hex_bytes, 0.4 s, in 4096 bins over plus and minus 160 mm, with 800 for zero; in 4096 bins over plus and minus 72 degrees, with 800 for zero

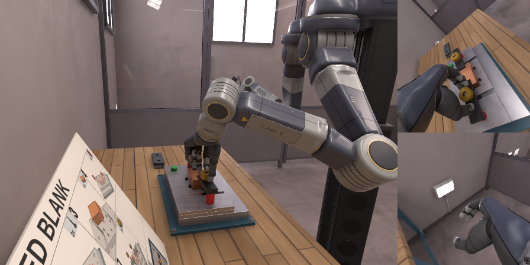R 98 274 1373, -45 79 -43, -69 0 72, 42, tips 15 18 124, 24 75 125, 6 75 125, -10 40 66, -21 39 59. L 29 283 624, 1 100 0, 31 -1 -95, 38, tips 16 -20 124, 24 -73 125, 6 -74 126, -10 -40 60, -21 -39 55. Base. Camera 1212, 1 27 96, 100 -3 0

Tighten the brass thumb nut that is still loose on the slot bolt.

7FD8007FE80080080090B8008008008008008008008008008008008008008008008097F88097FD8002FD9A680080080080080080080080E80180280980C7FA80A832800800800
